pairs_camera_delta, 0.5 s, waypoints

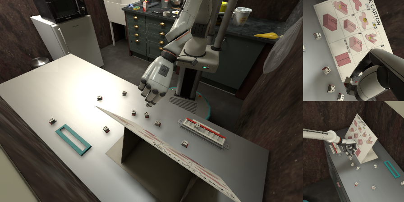R -8 1 636, -41 59 70, -20 69 -70, 6, tips 22 46 176, 23 82 179, 9 64 89, -14 61 79, -31 60 72. Base. Camera 585, 1 -69 -72

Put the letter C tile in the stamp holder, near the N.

position x=+188 y=+56 z=-10 rotation rx=+6.0 ry=+2.1 rz=+28.6 grip=-6 thumb thumb_x=+2 thumb_y=+15 thumb_z=-4 index index_x=+2 index_y=-14 index_z=-5 middle middle_x=+0 middle_y=-1 middle_z=+1 ring ring_x=+0 ring_y=+0 ring_z=+0 little little_x=+1 little_y=+0 little_z=+0
